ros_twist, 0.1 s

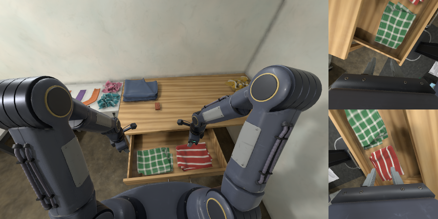R 380 -188 926, 3 8 -100, 94 -33 0, 42. L 378 173 926, 3 -8 -100, -94 -35 0, 42. Base. Head -6 49. Camera 48 -5 1598, 66 -7 -75, -10 -100 0

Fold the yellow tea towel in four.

right_twist: {linear: {x: 0.017, y: -0.004, z: -0.007}, angular: {x: 0.00, y: 0.00, z: 0.00}}
right_gripper: {position: 0.042}
left_twist: {linear: {x: 0.017, y: -0.004, z: -0.006}, angular: {x: 0.00, y: 0.00, z: 0.00}}
left_gripper: {position: 0.042}
cmd_vel: {linear: {x: 0.167, y: -0.154}, angular: {z: 0.01}}
head: {pan: 0.00, tilt: 0.00}
